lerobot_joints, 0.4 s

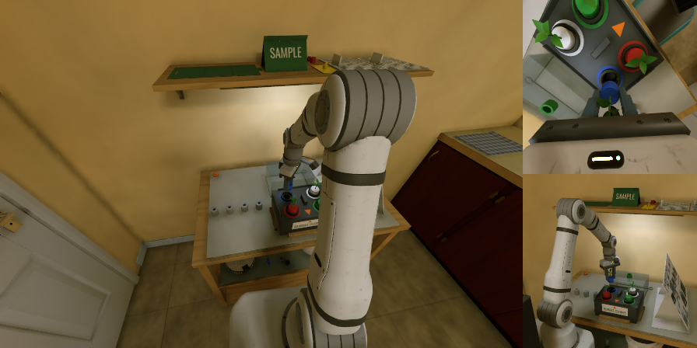R joints 3 19 114 0 47 -58, 526 -26 205, 1 0 -100, -82 58 -1, 34. Torso joints 533. Base. Camera 7 142 750, 73 -7 -68, -10 -100 0
{"j1.pos": 3.1, "j2.pos": 18.9, "j3.pos": 113.5, "j4.pos": -0.3, "j5.pos": 47.0, "j6.pos": -57.7, "grip.pos": 31, "t1.pos": 533.0, "forward.pos": 0.0, "left.pos": 0.0, "turn_left.pos": 0.0}

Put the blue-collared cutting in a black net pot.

{"j1.pos": 3.2, "j2.pos": 21.5, "j3.pos": 114.9, "j4.pos": -0.4, "j5.pos": 42.9, "j6.pos": -57.8, "grip.pos": 30, "t1.pos": 533.0, "forward.pos": 0.1, "left.pos": 0.0, "turn_left.pos": 0.0}
